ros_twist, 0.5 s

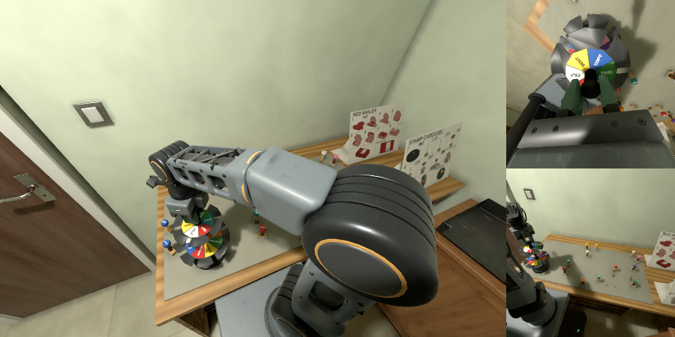R 339 185 257, 1 0 -100, 87 -50 0, 29. Base. Camera 18 136 674, 70 -27 -66, -37 -93 0

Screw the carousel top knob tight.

twist: {linear: {x: 0.000, y: 0.000, z: 0.000}, angular: {x: 0.00, y: 0.00, z: -0.36}}
gripper: {position: 0.040}
cmd_vel: {linear: {x: 0.000, y: 0.000}, angular: {z: 0.000}}
